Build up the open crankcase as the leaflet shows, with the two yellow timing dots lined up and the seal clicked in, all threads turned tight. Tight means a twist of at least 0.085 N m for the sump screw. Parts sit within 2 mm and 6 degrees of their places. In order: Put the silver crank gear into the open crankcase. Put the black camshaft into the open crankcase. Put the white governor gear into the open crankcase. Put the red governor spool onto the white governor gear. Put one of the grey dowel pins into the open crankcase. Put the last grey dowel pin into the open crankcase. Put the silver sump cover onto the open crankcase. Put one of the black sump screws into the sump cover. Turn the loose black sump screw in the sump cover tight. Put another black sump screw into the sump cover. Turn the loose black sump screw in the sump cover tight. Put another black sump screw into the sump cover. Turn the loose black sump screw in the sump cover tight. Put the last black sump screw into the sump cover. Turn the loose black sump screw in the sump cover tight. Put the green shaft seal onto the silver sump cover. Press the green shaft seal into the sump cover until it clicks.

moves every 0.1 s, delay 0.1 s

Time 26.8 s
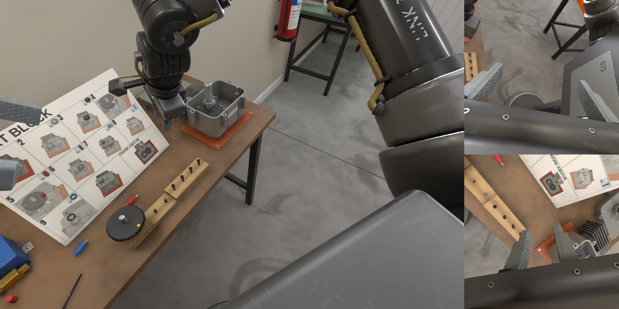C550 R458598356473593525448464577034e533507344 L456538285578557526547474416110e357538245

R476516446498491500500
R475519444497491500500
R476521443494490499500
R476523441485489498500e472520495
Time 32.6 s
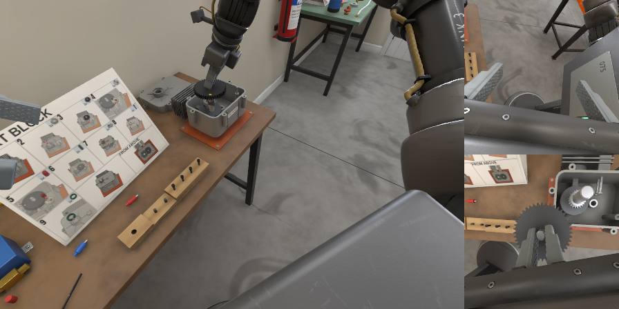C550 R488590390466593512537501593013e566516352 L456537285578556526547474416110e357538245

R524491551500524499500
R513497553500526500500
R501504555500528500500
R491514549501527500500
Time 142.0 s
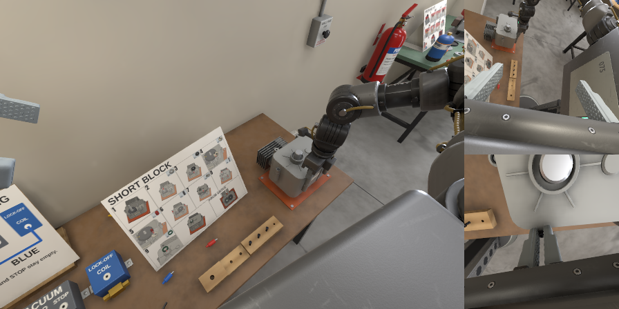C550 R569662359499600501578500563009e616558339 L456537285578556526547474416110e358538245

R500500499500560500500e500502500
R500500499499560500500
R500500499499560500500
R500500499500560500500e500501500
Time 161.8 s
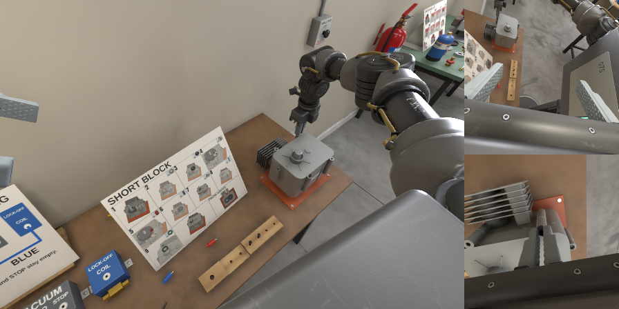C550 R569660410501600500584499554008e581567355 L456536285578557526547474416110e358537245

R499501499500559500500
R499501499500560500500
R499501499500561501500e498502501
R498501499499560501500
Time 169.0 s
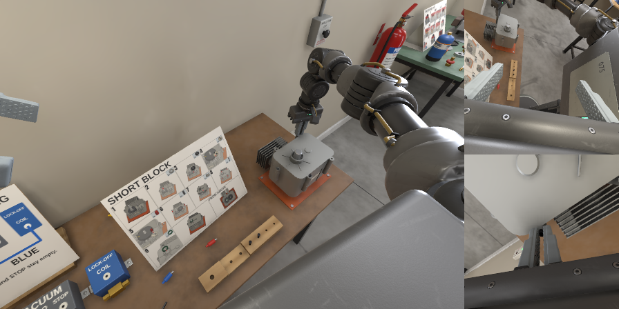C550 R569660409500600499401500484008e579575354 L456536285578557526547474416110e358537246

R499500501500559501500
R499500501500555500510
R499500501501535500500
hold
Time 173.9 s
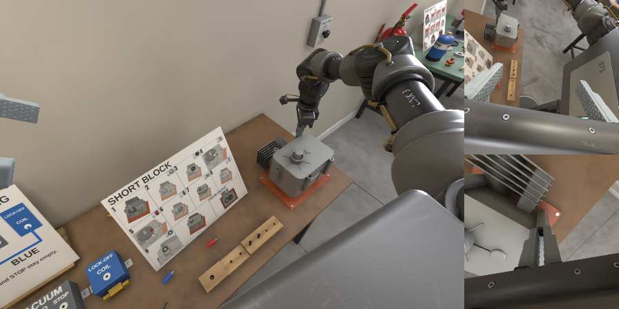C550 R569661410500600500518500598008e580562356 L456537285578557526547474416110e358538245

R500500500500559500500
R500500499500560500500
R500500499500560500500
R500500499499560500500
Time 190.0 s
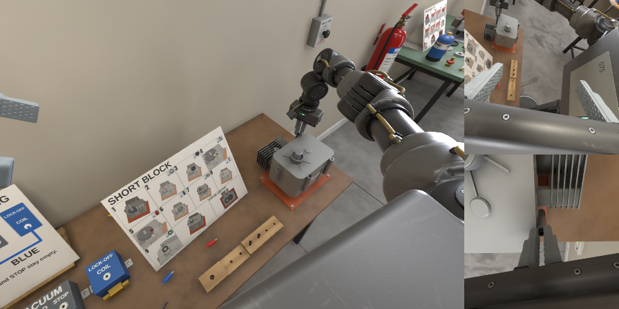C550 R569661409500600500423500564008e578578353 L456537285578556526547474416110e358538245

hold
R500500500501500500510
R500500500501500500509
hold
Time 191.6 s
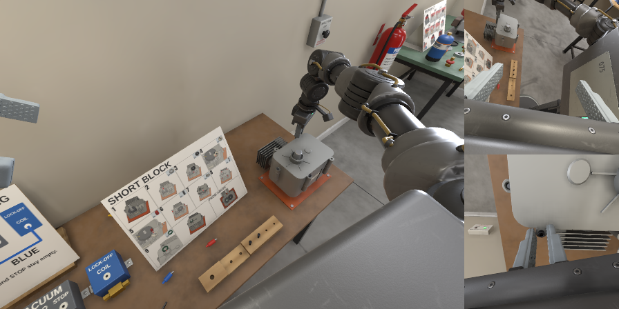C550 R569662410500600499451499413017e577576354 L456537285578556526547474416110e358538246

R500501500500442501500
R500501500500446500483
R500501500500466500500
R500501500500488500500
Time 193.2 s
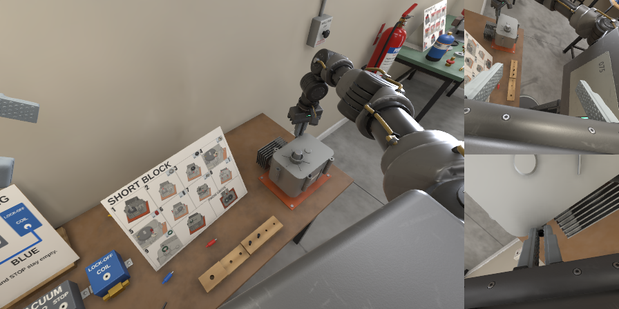C550 R568662410500600500401499484009e578577353 L456537285578557526547474416110e357538245

R500501500500560500500
R500501499500555500510
R500501499500534501508
R500501500500513501500
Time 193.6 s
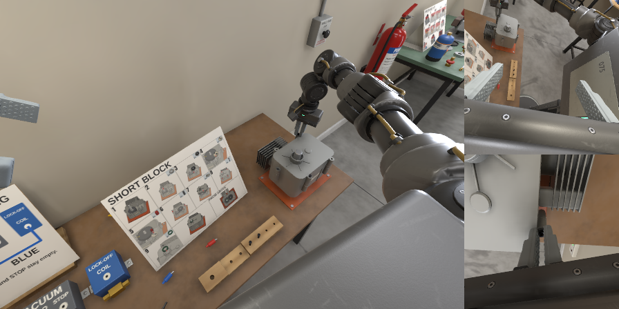C550 R569662409500600500421500561009e578579352 L456537285578557526547474416110e358538245

hold
R500501500500496500500
R500501500500475500500
R501501500500453500500e499492503
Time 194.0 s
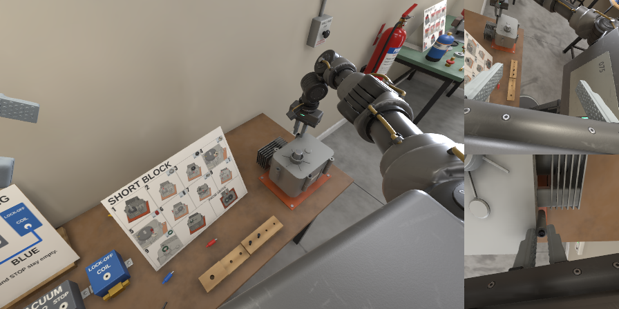C550 R569662410500600500420500560017e579580352 L456537285578556526547474416110e358538246

R501501501500443500500
R501501501500442500500
R500501501500442500500
R500501500500442500500
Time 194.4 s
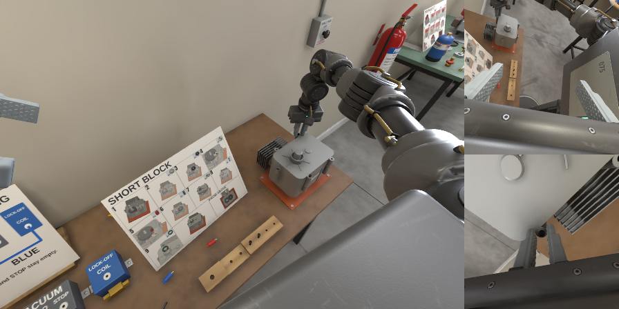C550 R569662410500600500402500481017e578577353 L456537285578556526547474416110e358538246

R499501501500442501500
R500501501500449501500
R500501501500490500500
R500501501500534500483
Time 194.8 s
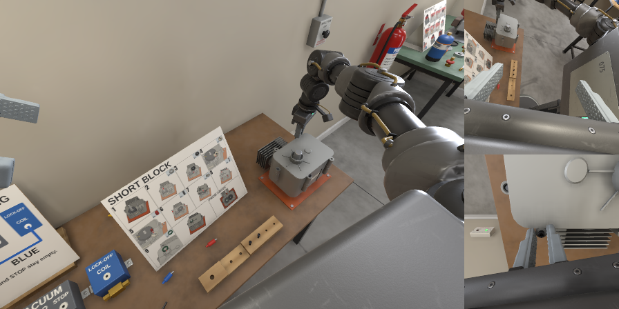C550 R569662409499600499440499420017e577575354 L456537285578556526547474416110e358538246

R500501500500554500500
R500501499500558500500
R501501499500558500500
R500501499500559500500
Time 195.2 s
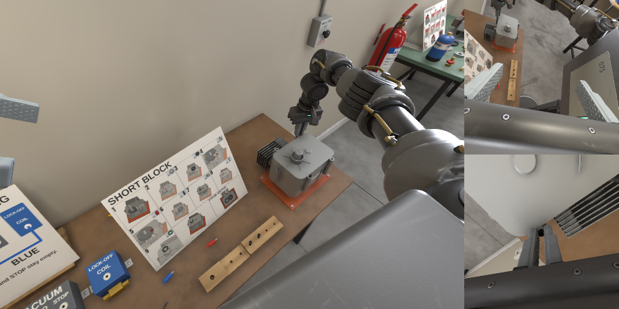C550 R569662410499600500401499485010e578577353 L456537285578556526547474416110e358538245

R500501499499559500500
R500501500499554500500
R500501500500535500500
hold
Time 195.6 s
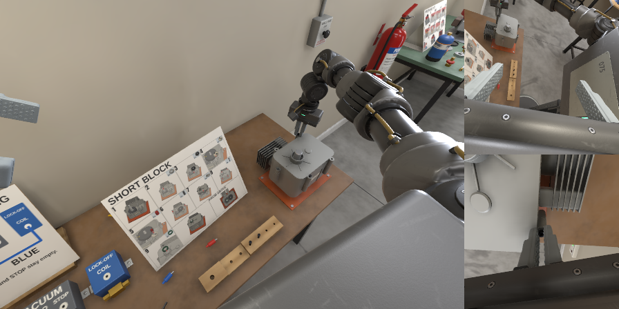C550 R569662409500600500421500561009e578578353 L456537285578556526547474416110e358538245

hold
hold
R500501500500500500511
hold
hold
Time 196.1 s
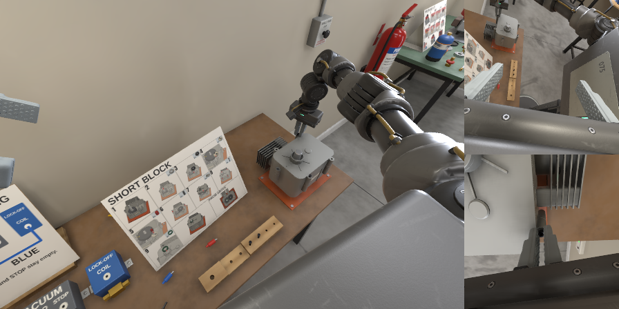C550 R569662410500600500424500565009e579579352 L456537285578556526547474416110e358538245

hold
R502500499
R502494499
R500487500501498500506e509492501
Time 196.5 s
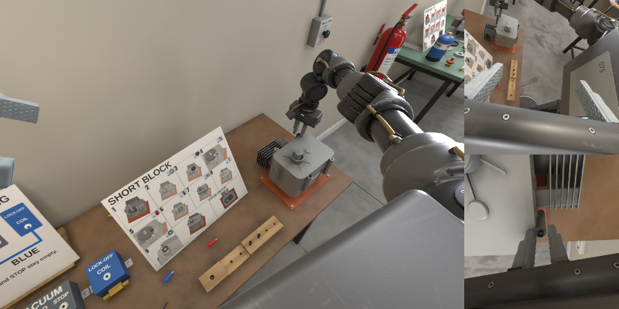C550 R569662409500600500424500565020e579579352 L456537285578556526547474416110e358538245

R495483499503493500500e521489497
R492485493505487500500e532491493
R488487487506482500500e535492490
R484489483508475499500
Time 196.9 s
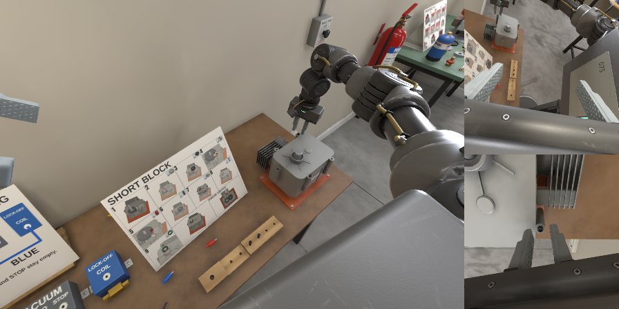C550 R567656408500600504418497557026e587576351 L456537285578556526547474416110e358538245

R481491482510470498500e530496488
R478492480512464496500e527488490
R474492474512458493500e522486492
R472493468512454491500e516492493
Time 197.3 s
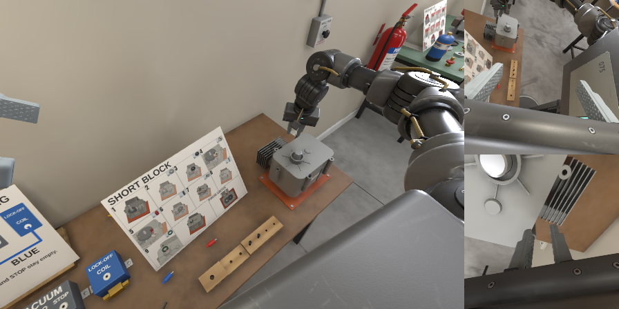C550 R559652401499598519402496517026e600572346 L456537285578557526547474416110e357538245

R472494465511453489500
R474496462509453487500
R476499459506453486500
R479502458504453485500e495498504
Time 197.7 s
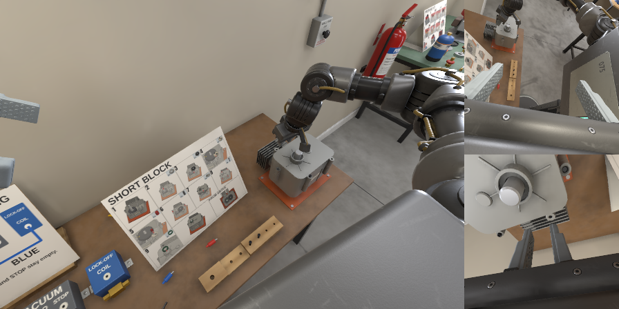C550 R547649386497594533415515450026e605571344 L456537285578556526547474416110e358538245

R481506455502453485500e490494507
R482510452501453485500e486495509
R483515451500453485500e480500510
R484518451498453486500e477503510
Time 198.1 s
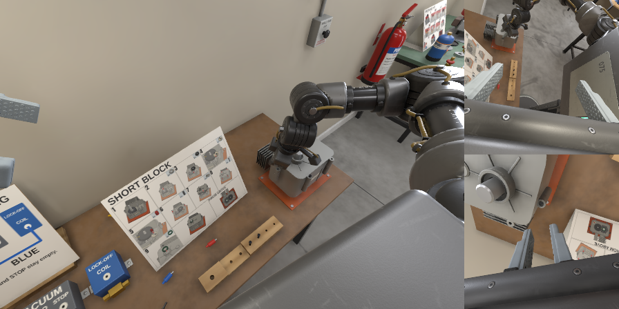C550 R539652366494594534474531409026e601569346 L456537285578557526547474416110e358538245

R486521452497453486500e471505510
R487522452496453486500e467506512
R487522453494453487500e466511509
R487522454492453488500e467516506
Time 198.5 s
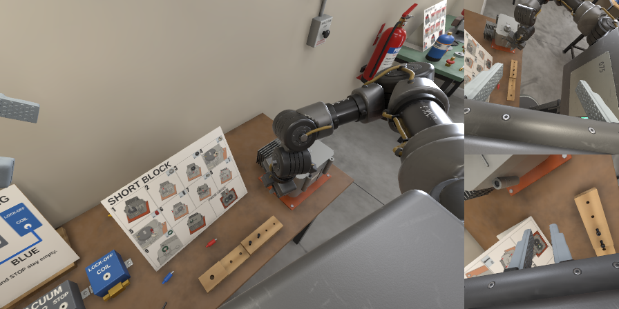C550 R532660345493596525546526415026e589571351 L456537285578557526547474416110e357538245

R488523454490453489500
R489522459490457491500
R491522465490463494500
R494520475492474496500
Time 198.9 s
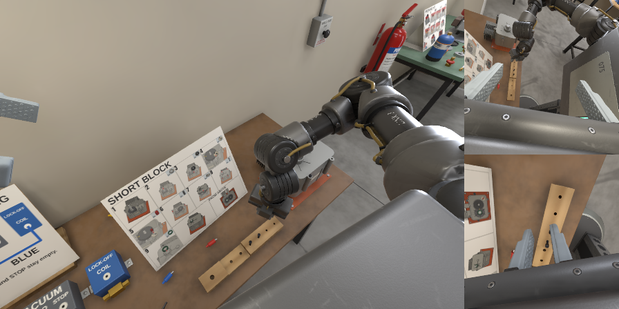C550 R527670326497600508593506463026e576579353 L456536285578557526547474416110e358537245

R497516485495485498500
R498511493498493500500
hold
R500501500500500500500
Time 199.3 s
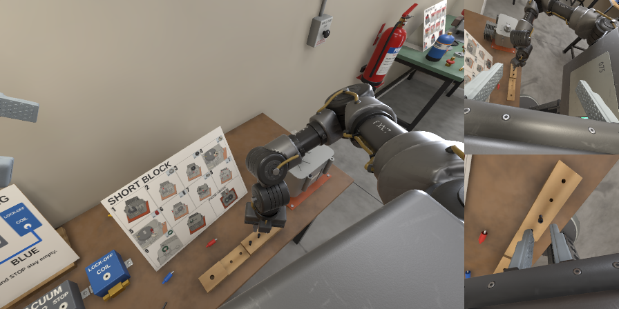C550 R525677319500600500599500489026e572585352 L456536285578557526547474416110e358537245

hold
hold
hold
R500505501
R500511501
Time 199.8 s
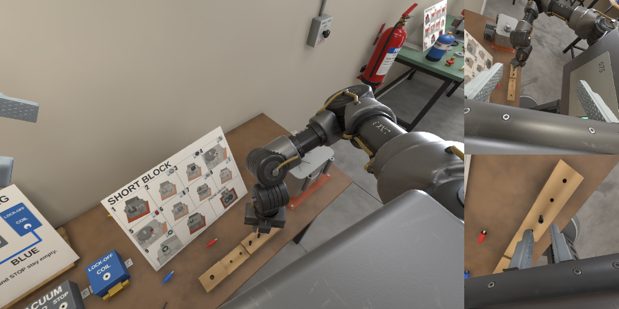C550 R525678319500600500599500489026e572585352 L456536285578556526547474416110e358537245

R500518501
R500522501
R500520500
R500514500
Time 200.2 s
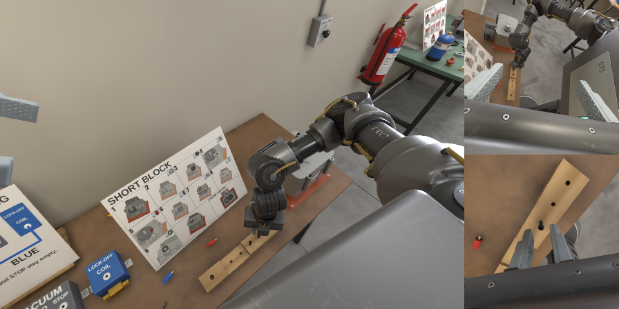C550 R525685319500600500599500489026e572590350 L456536285578557526547474416110e358537245

R500506500
hold
hold
R500500500
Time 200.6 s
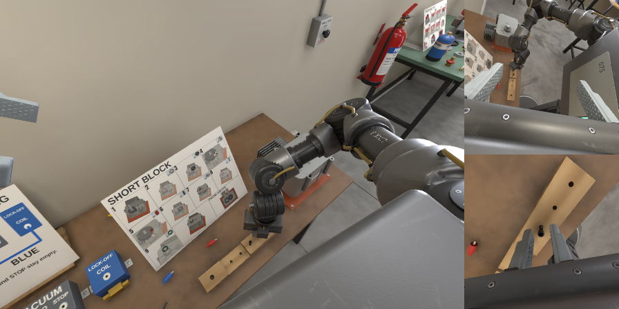C550 R525688319500600500599500489026e573592348 L456536285578556526547474416110e358537245

R500500500500500500475
hold
hold
hold
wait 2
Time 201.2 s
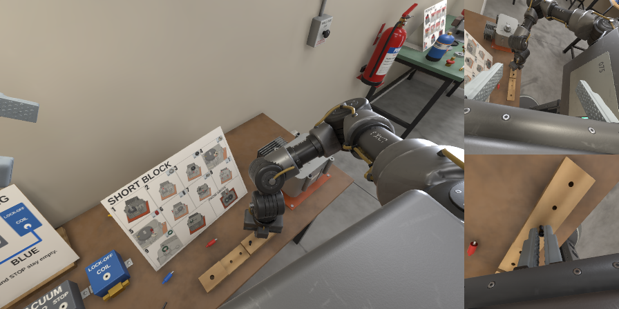C550 R525688319500600500599500489009e573592348 L456536285578556526547474416110e358537245

R500499500
R500493500
R500485500e495487506
R501475501501499500500e495482508
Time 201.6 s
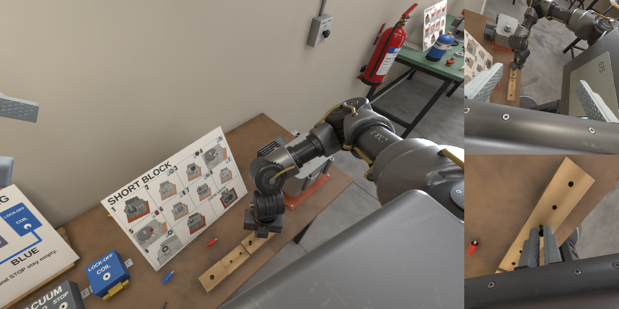C550 R525687319500600500599500489007e573591349 L456536285578557526547474416110e358537245

R502468505502496500500
R508464517506487500500
R515462530511477501500
R521461539515470500500e525458507
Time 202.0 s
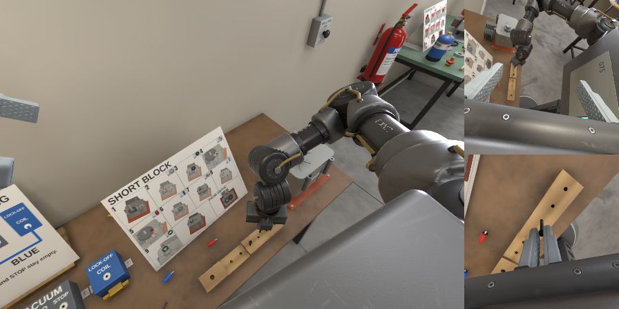C550 R527674323499600504600501498008e574582353 L456537285578556526547474416110e358538245

R525460544516467498500e533455503
R526457542513467495500
R527457538509468492500
R531457536507468490500e543458486
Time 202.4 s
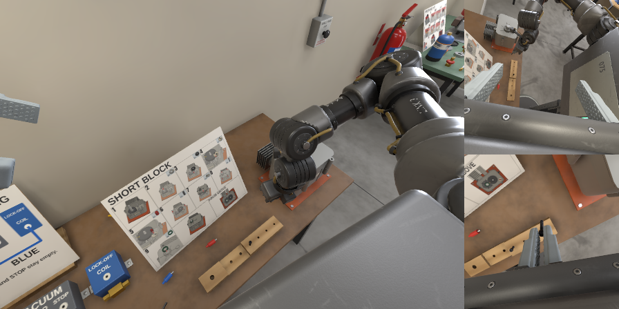C550 R536657340495597523590495543008e588565353 L456537285578556526547474416110e357538245

R537463533505469488500e544463481
R544473533503469487500
R551485532501469486500
R555494532498469487500
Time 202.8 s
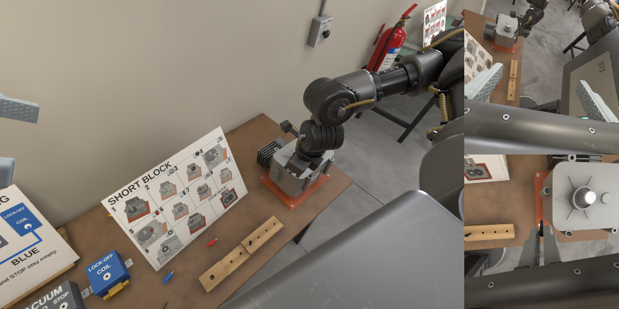C550 R552641355498596529558478578008e609551344 L456537285578556526547474416110e358538245

R556501531495469489500
R554503531491468491500
R551504530487468493500
R544506527486470496500
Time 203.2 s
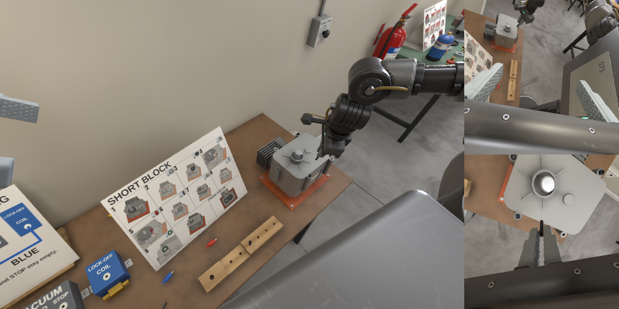C550 R576640368502598521513479597008e625551330 L456537285578557526547474416110e357538245

R536508522487475499500e494497507 Le500500500
R524509515490483499500
R513508508495490499500
R505506502
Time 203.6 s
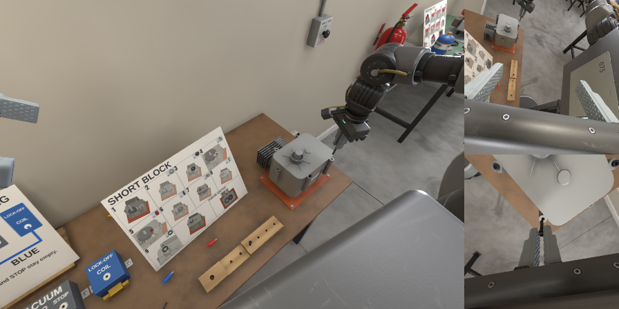C550 R592644377500600502477498597008e624551331 L456537285578557526547474416110e357538245

R501502500500499500500
hold
hold
hold
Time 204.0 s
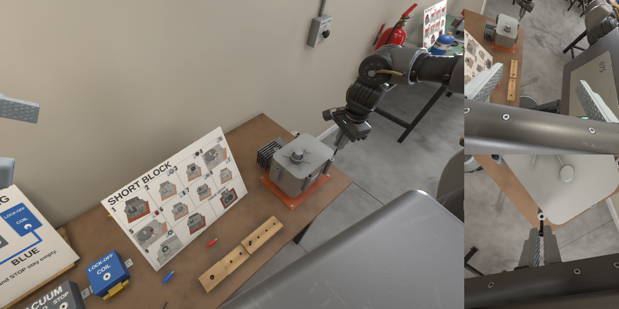C550 R593645378500600500473500596008e623551332 L456537285578556526547474416110e358538246

hold
hold
hold
hold
R500501500500496500500
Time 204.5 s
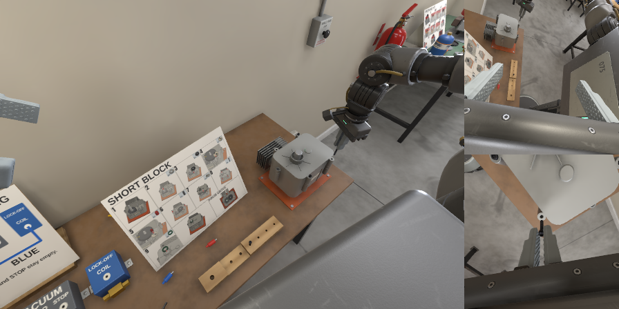C550 R593645378500600500473500596008e623551332 L456537285578557526547474416110e358538245

R500504500499491500500
R500509500499487501500
R500512500500485501500
R499512500500490501500
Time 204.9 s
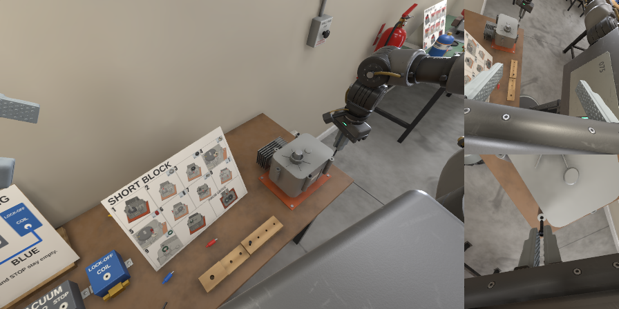C550 R593647378500600499462501593008e623552333 L456537285578556526547474416110e358538245

R500512499500496500500
R500513500
R500514500
R499516500
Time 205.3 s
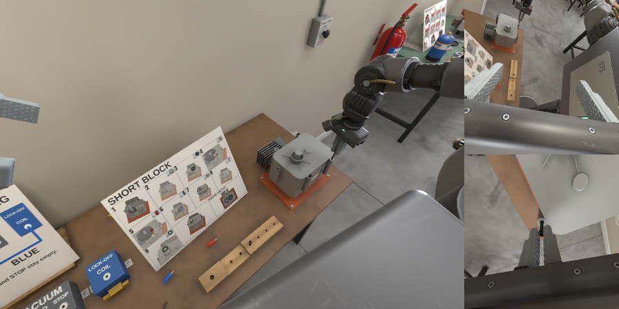C550 R593653378500600499453500588008e621554334 L456537285578557526547474416110e358538245

R500518500
R500515500
R500510499
R500504499
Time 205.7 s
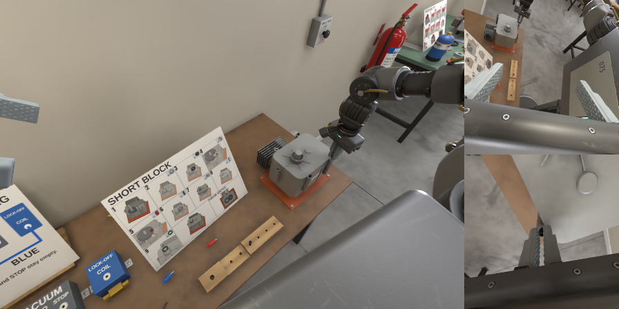C550 R593660378500600499453500589008e619556335 L456537285578557526547474416110e358538245

hold
hold
hold
R500502499499525501500
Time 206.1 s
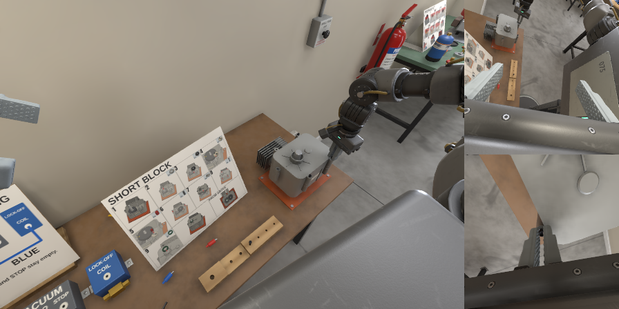C550 R593660379500600500454500589008e620556336 L456537285578556526547474416110e358538246

R499501500499550501500
R499500500499559500500
R499500499500560500500e501502500
R499500499500561500500
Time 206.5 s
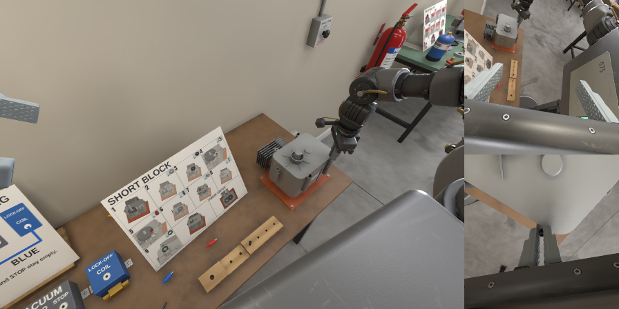C550 R593660379500600500520500598008e620558335 L456537285578557526547474416110e357538245

R499500499499560500500
R499500499499559500500
R499500499500560500500
R499500499500561501500
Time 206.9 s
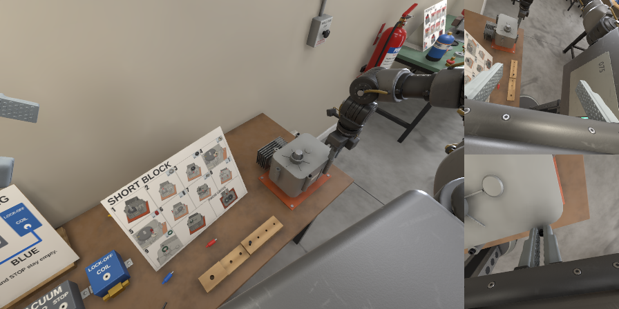C550 R593660379500600500589500546008e620559334 L456537285578557526547474416110e357538245

R499500499500561501500e500501501
R499500498499560500500
R499500498499560500500
R499501498499561501500
